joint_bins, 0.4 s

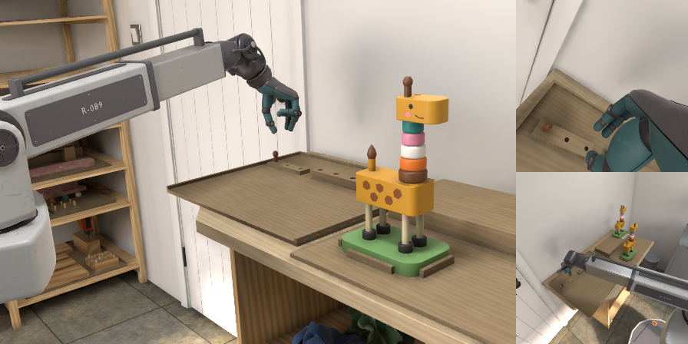R joints -29 96 198 -18 -63 30, 747 350 131, 0 -1 -100, 100 5 0, 27, tips 15 26 122, 24 68 123, 6 68 123, -8 32 78, -18 32 70. Torso joints 623. Base. Camera 102 -1016 447, 37 89 -27, 91 -40 -6

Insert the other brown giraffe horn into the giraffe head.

116 117 153 123 137 138 73 128 128 128 128 128 128 128 128 128 128 128 128 128 128 128 128 128 128 128
